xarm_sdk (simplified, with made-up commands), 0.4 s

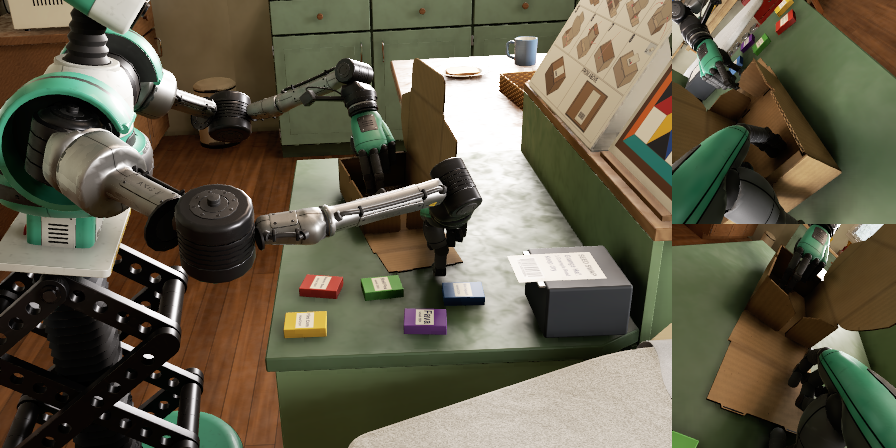R 594 -215 0, 2 13 -99, 12 98 13, 30, tips 15 16 107, 16 78 108, 6 44 75, -10 40 66, -22 39 60. L 543 102 18, 10 3 -99, -4 100 2, 91, tips 15 6 125, 24 -100 125, 6 -99 125, -10 -40 66, -21 -39 59. Base. Camera 337 -1266 567, 9 90 -42, 99 -12 -5
right.set_servo_cartesian([594.1, -214.6, 0.3, 172.5, 0.5, 173.2])
right.set_gripper_position(268)
right.move_thumb(15.4, 15.6, 107.1)
right.move_index(16.0, 77.8, 107.7)
right.move_middle(6.1, 43.7, 74.8)
right.move_ring(-9.9, 39.8, 66.2)
right.move_little(-21.5, 38.9, 59.9)
left.set_servo_cartesian([542.7, 101.5, 17.6, 178.7, 5.9, -177.8])
left.set_gripper_position(806)
left.move_thumb(15.2, 6.2, 124.8)
left.move_index(23.9, -100.3, 124.7)
left.move_middle(6.2, -99.5, 125.0)
left.move_ring(-9.9, -40.1, 66.0)
left.move_little(-21.5, -38.9, 59.5)
base.move(0.0, 0.0, 0.0)

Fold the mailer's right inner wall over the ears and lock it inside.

right.set_servo_cartesian([595.1, -206.4, -3.0, 171.9, -0.1, 173.3])
right.set_gripper_position(275)
right.move_thumb(16.3, 15.3, 107.7)
right.move_index(16.0, 77.9, 107.6)
right.move_middle(6.1, 43.3, 74.6)
right.move_ring(-10.1, 40.1, 65.4)
right.move_little(-20.6, 38.8, 59.5)
left.set_servo_cartesian([542.9, 102.2, 1.6, 176.0, 4.7, -178.1])
left.set_gripper_position(846)
left.move_thumb(15.3, 6.3, 124.8)
left.move_index(24.0, -99.3, 125.7)
left.move_middle(6.3, -109.8, 126.0)
left.move_ring(-9.8, -40.2, 66.2)
left.move_little(-21.2, -38.9, 59.0)
base.move(0.1, 0.1, 0.0)
